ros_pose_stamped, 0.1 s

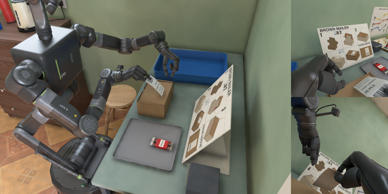R 473 111 962, 91 0 -42, 42 0 91, 0, tips 16 41 124, 17 52 125, 6 45 63, -10 43 56, -22 42 51. L 565 190 954, 2 -61 -79, -98 14 -14, 5, tips 15 -33 124, 16 -61 126, 6 -44 75, -10 -40 66, -22 -39 60. Base. Camera 770 -780 1617, -26 73 -63, 95 30 -5
right_pose: {position: {x: 0.4730, y: 0.1113, z: 0.9619}, orientation: {x: 0.598, y: 0.595, z: 0.379, w: 0.381}}
right_gripper: {position: 0.0000}
right_thumb: {thumb_x: 0.0158, thumb_y: 0.0412, thumb_z: 0.1238}
right_index: {index_x: 0.0172, index_y: 0.0521, index_z: 0.1255}
right_middle: {middle_x: 0.0063, middle_y: 0.0447, middle_z: 0.0631}
right_ring: {ring_x: -0.0105, ring_y: 0.0433, ring_z: 0.0556}
right_little: {little_x: -0.0222, little_y: 0.0419, little_z: 0.0510}
left_pose: {position: {x: 0.5645, y: 0.1902, z: 0.9539}, orientation: {x: 0.603, y: -0.730, z: 0.255, w: 0.196}}
left_gripper: {position: 0.0049}
left_thumb: {thumb_x: 0.0150, thumb_y: -0.0326, thumb_z: 0.1244}
left_index: {index_x: 0.0156, index_y: -0.0613, index_z: 0.1257}
left_middle: {middle_x: 0.0064, middle_y: -0.0436, middle_z: 0.0746}
left_ring: {ring_x: -0.0097, ring_y: -0.0400, ring_z: 0.0664}
left_little: {little_x: -0.0215, little_y: -0.0391, little_z: 0.0598}
base: {forward: 0.0000, left: 0.0000, turn_left: 0.000}

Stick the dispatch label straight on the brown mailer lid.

right_pose: {position: {x: 0.4677, y: 0.1112, z: 0.9327}, orientation: {x: 0.598, y: 0.595, z: 0.378, w: 0.380}}
right_thumb: {thumb_x: 0.0167, thumb_y: 0.0476, thumb_z: 0.1217}
right_index: {index_x: 0.0182, index_y: 0.0444, index_z: 0.1226}
right_middle: {middle_x: 0.0063, middle_y: 0.0442, middle_z: 0.0638}
right_ring: {ring_x: -0.0107, ring_y: 0.0436, ring_z: 0.0555}
right_little: {little_x: -0.0217, little_y: 0.0419, little_z: 0.0509}
left_pose: {position: {x: 0.5645, y: 0.1902, z: 0.9538}, orientation: {x: 0.603, y: -0.730, z: 0.255, w: 0.195}}
left_gripper: {position: 0.0045}
left_thumb: {thumb_x: 0.0151, thumb_y: -0.0327, thumb_z: 0.1238}
left_index: {index_x: 0.0158, index_y: -0.0614, index_z: 0.1252}
left_middle: {middle_x: 0.0064, middle_y: -0.0435, middle_z: 0.0749}
left_ring: {ring_x: -0.0096, ring_y: -0.0401, ring_z: 0.0667}
left_little: {little_x: -0.0212, little_y: -0.0383, little_z: 0.0594}
